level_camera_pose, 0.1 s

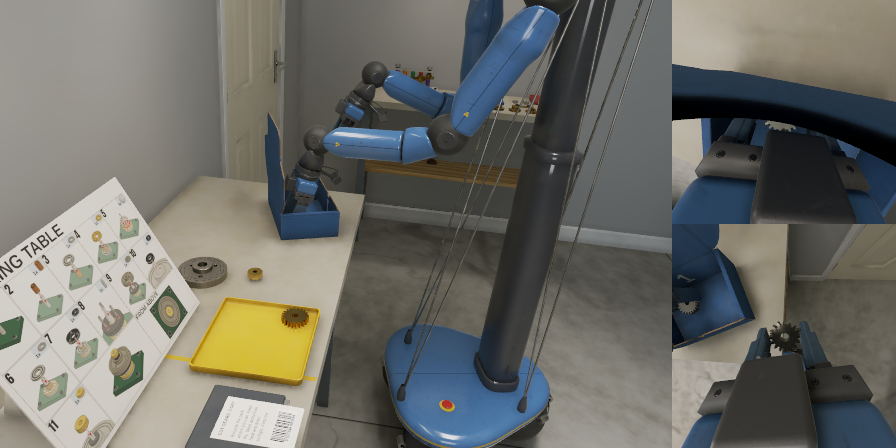R 26 507 1549, -47 88 -3, -6 0 100, 43. L -79 642 1279, -27 96 -6, -25 -1 97, 68. Base. Camera 666, 3 45 89, 100 -6 0
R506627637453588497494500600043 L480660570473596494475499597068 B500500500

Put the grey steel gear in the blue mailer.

R505627636454589497493500600034 L481653570
